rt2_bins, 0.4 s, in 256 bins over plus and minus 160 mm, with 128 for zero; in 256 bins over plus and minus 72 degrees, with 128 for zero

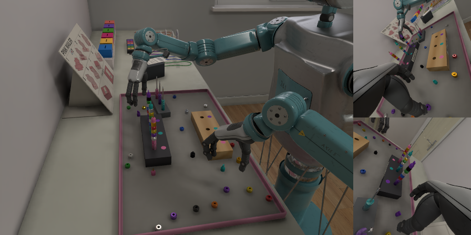R 661 -175 88, 0 0 -100, 50 86 1, 71, tips 15 4 124, 24 90 126, 6 90 125. L 455 219 95, 0 0 -100, -71 70 0, 70, tips 15 -3 124, 24 -87 125, 6 -91 125. Base. Camera 686 693 547, -17 -83 -54, -98 18 3

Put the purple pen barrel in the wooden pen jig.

0 119 123 141 128 128 128 159 128 139 128 128 116 128 128 116 128 113 101 127 128 128 107 161 128 117 128 128 137 128 128 140 128 128 128 128
